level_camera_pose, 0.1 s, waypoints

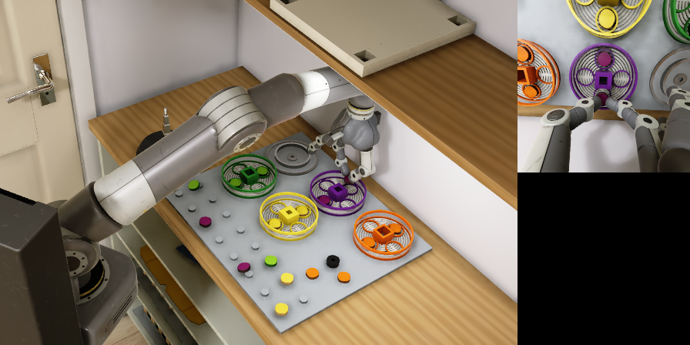R 264 1207 1360, -1 100 -1, -57 0 82, 6, tips 0 -16 175, 30 110 168, 0 13 178, -30 111 168. Base. Camera 1283, 3 67 74, 100 -4 0
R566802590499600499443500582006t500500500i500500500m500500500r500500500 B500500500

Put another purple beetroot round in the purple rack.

R567802591500600500443500582000t500502499i500501500m500497499 B501500500
